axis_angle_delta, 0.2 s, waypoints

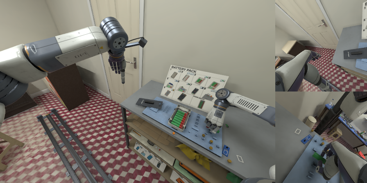R 351 -539 36, 1 0 -100, -63 77 0, 5, tips 19 32 106, 19 61 107, 7 45 62, -10 43 56, -22 42 51. L 589 -40 341, 0 0 -100, -100 0 0, 96, tips 15 12 123, 21 -106 124, 4 -106 125, -13 -107 122, -28 -104 102. Base. Camera 135 -20 560, 79 -18 -58, -23 -97 0

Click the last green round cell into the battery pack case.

right position: 0.4 0.2 1.8; rotation: -0.04 0.01 -1.00 5.1; gripper: 0.0; thumb: 0.0 0.7 -0.3; index: 0.1 -0.6 -0.3; middle: 0.0 0.0 0.1; ring: 0.0 0.0 0.0; little: 0.1 0.0 0.0
left position: 0.0 0.0 0.0
